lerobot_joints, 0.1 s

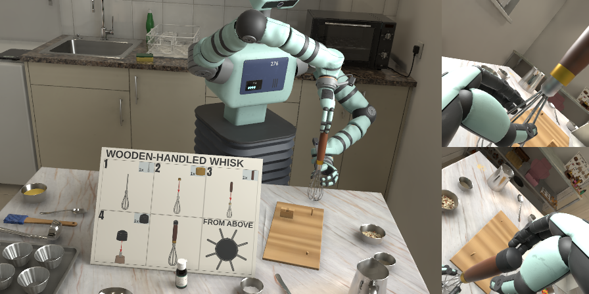R joints 129 27 -101 99 -120 105 -82, 456 12 1063, 0 0 -100, 79 -62 0, 40, tips 13 13 105, 18 65 105, 3 65 105. L joints 39 42 -75 107 103 52 3, 460 14 882, 35 -94 -5, -94 -35 -5, 22, tips 13 -20 104, 18 -53 105, 3 -56 105. Torso joints 250. Base. Camera 1472 -874 1582, -81 42 -42, 44 90 5
{"right_j1.pos": 129.4, "right_j2.pos": 27.4, "right_j3.pos": -101.3, "right_j4.pos": 99.3, "right_j5.pos": -120.4, "right_j6.pos": 105.2, "right_j7.pos": -82.3, "right_grip.pos": 49, "right_thumb_x.pos": 12.9, "right_thumb_y.pos": 12.7, "right_thumb_z.pos": 104.7, "right_index_x.pos": 17.8, "right_index_y.pos": 65.2, "right_index_z.pos": 105.0, "right_middle_x.pos": 3.2, "right_middle_y.pos": 64.9, "right_middle_z.pos": 104.8, "left_j1.pos": 38.5, "left_j2.pos": 42.2, "left_j3.pos": -74.9, "left_j4.pos": 107.0, "left_j5.pos": 102.6, "left_j6.pos": 52.2, "left_j7.pos": 3.5, "left_grip.pos": 27, "left_thumb_x.pos": 13.2, "left_thumb_y.pos": -19.7, "left_thumb_z.pos": 104.3, "left_index_x.pos": 17.6, "left_index_y.pos": -53.2, "left_index_z.pos": 105.1, "left_middle_x.pos": 3.1, "left_middle_y.pos": -55.8, "left_middle_z.pos": 104.7, "t1.pos": 250.4, "forward.pos": 0.0, "left.pos": 0.0, "turn_left.pos": 0.0}

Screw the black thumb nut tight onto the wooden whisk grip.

{"right_j1.pos": 126.6, "right_j2.pos": 36.5, "right_j3.pos": -99.2, "right_j4.pos": 110.3, "right_j5.pos": -126.4, "right_j6.pos": 89.2, "right_j7.pos": -93.9, "right_grip.pos": 49, "right_thumb_x.pos": 12.5, "right_thumb_y.pos": 13.0, "right_thumb_z.pos": 104.2, "right_index_x.pos": 17.8, "right_index_y.pos": 65.4, "right_index_z.pos": 105.1, "right_middle_x.pos": 3.1, "right_middle_y.pos": 64.2, "right_middle_z.pos": 104.8, "left_j1.pos": 38.5, "left_j2.pos": 42.2, "left_j3.pos": -74.9, "left_j4.pos": 106.9, "left_j5.pos": 102.6, "left_j6.pos": 52.2, "left_j7.pos": 3.6, "left_grip.pos": 9, "left_thumb_x.pos": 14.8, "left_thumb_y.pos": -33.9, "left_thumb_z.pos": 101.1, "left_index_x.pos": 17.1, "left_index_y.pos": -45.7, "left_index_z.pos": 102.8, "left_middle_x.pos": 3.0, "left_middle_y.pos": -49.7, "left_middle_z.pos": 102.4, "t1.pos": 250.9, "forward.pos": 0.0, "left.pos": 0.0, "turn_left.pos": 0.0}
